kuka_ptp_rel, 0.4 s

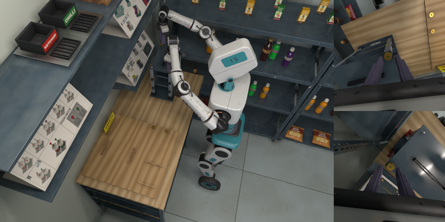R joints 125 20 -125 29 -59 104 149, 604 -336 367, 9 -4 -100, -56 82 -8, 38. L joints 120 -11 -82 49 -71 106 -124, 460 -97 362, 7 -5 -100, 16 99 -4, 38. Torso joints 392. Base. Camera 77 1092 1727, 18 -52 -83, -95 -32 -1

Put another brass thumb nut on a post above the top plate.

R: PTP_REL {A1 0.20, A2 -0.48, A3 -0.03, A4 -0.98, A5 -0.18, A6 0.51, A7 -0.41}
L: PTP_REL {A1 -4.98, A2 14.30, A3 -2.21, A4 12.50, A5 9.36, A6 -1.77, A7 9.71}
